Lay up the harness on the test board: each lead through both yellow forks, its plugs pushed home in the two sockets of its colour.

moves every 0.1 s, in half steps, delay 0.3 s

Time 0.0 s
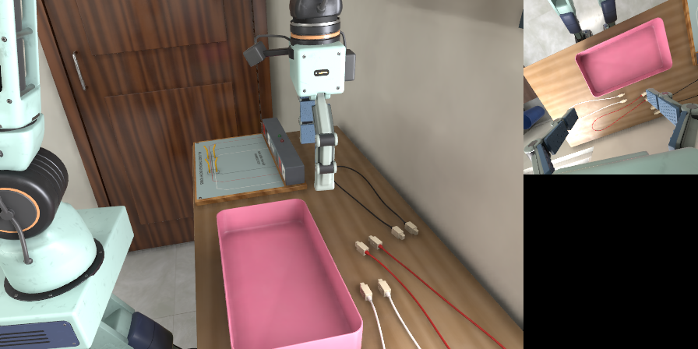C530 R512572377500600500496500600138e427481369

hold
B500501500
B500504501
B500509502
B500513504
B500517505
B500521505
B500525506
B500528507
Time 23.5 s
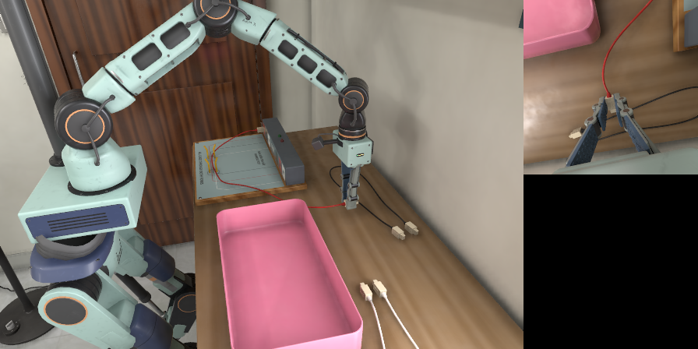C530 R543643456501600500470500595017e470524468

R372484549
R371490542
R369494545499502502500
R376496558499506502500
R387496574499512502500e423472529
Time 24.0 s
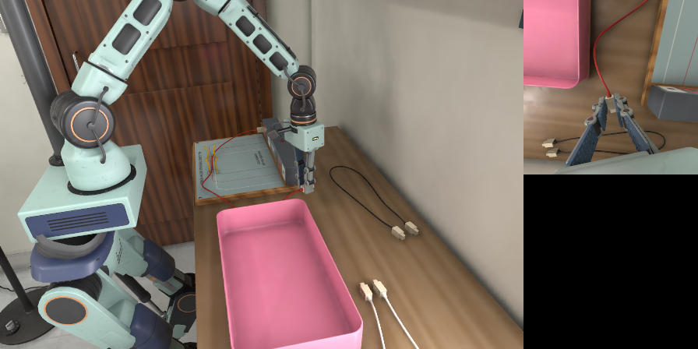C530 R510637470501600500451501587017e446502474

R409494598499520502500e427488543
R438496612499526502500e441504552
R494502609501532503500e474528561
R547508593501536503500
R565520564502528501500
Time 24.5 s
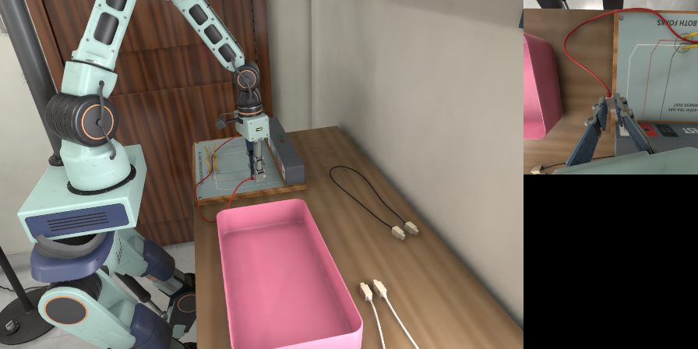C530 R482635487501600499459501591017e429495479

R558528534503516499500
R540526513503508499500
R524520504
R511514499
R504504499
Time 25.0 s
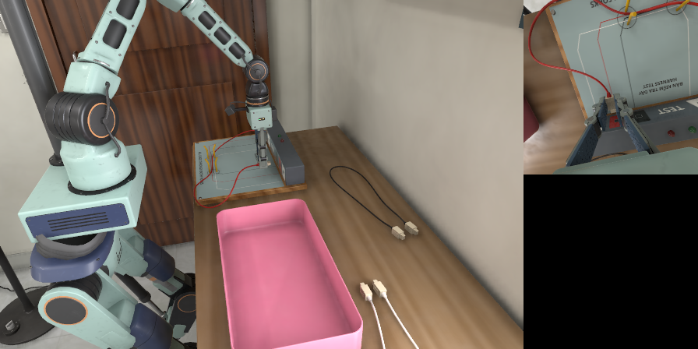C530 R491640508500600499483501599017e432507494

hold
hold
R508498501
R516494501
R519496500
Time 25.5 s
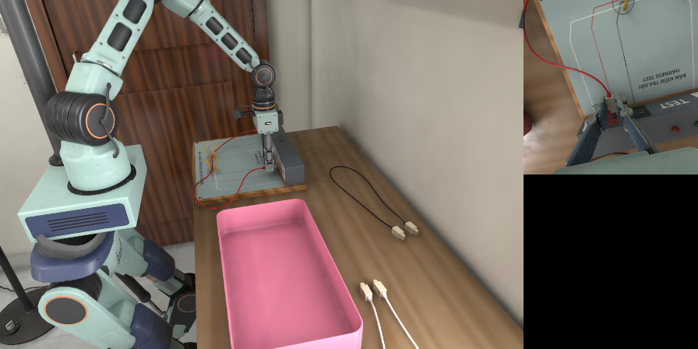C530 R493642508500600500484500599017e433509494

R516500501
R516500503
R522498503
R530500506
R536500506
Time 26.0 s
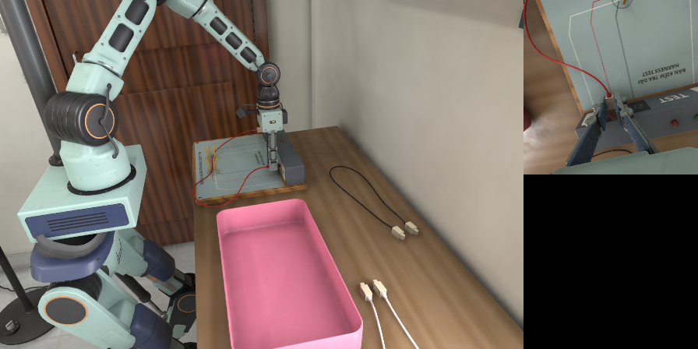C530 R496641509499600499484501599017e435510495

R542500507
R548500507
hold
R544498508504498489500
R532498506
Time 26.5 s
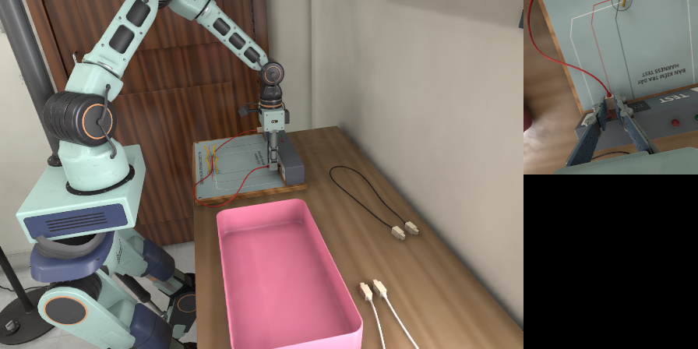C530 R496641509495600498484501599017e438512495

R520498504
R518498504504500489500
R518496504
hold
hold
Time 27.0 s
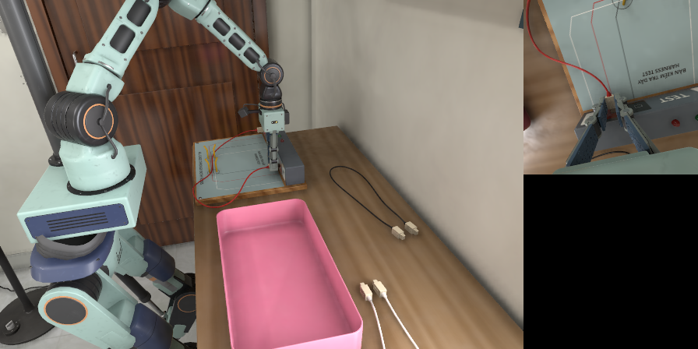C530 R496642509497600499484501599017e437511495

R504496501
R490496499
R488496498
R492500499
hold
hold
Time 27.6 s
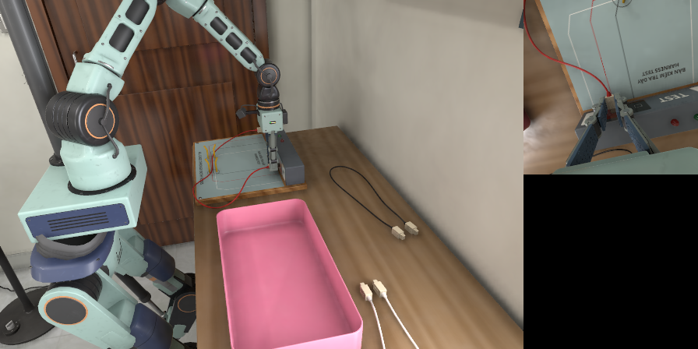C530 R496641508501600500484500599017e435509494

R502500501499500502500
R506502502
R511502504
R513500504
R516500503
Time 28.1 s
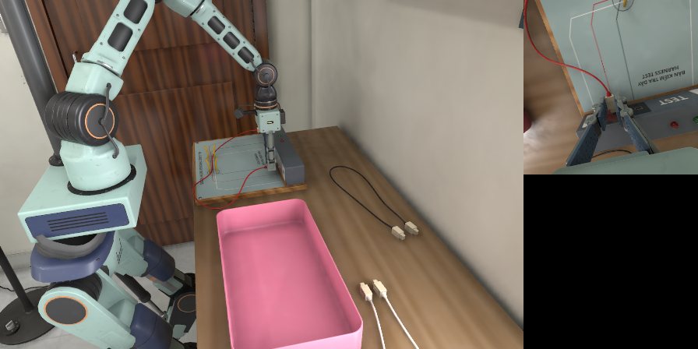C530 R495641508500600500484500599017e435509494

R518500502e506510506
R525500502e506512506
R527500502501500498500
R528500503
R527500502
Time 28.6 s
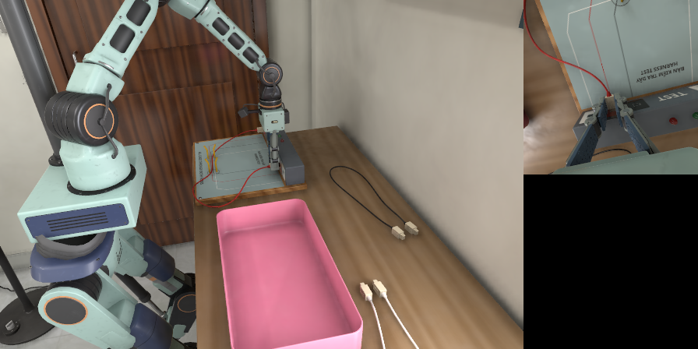C530 R497641509498600500483500599017e437511495

R528502503
R525502502
R513502500
R503502499
R501502498
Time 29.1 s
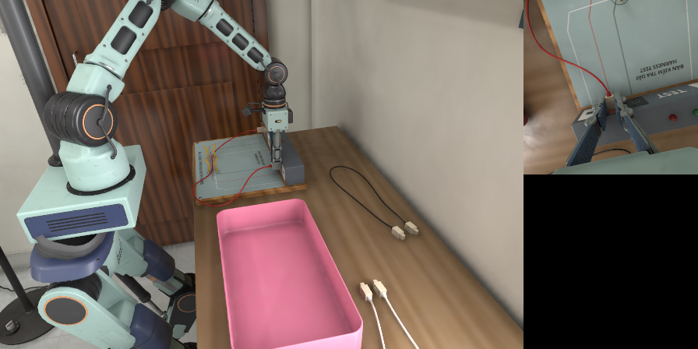C530 R499641510496600499483500599017e438513495

R501500498
hold
hold
R501500498500500500512
hold
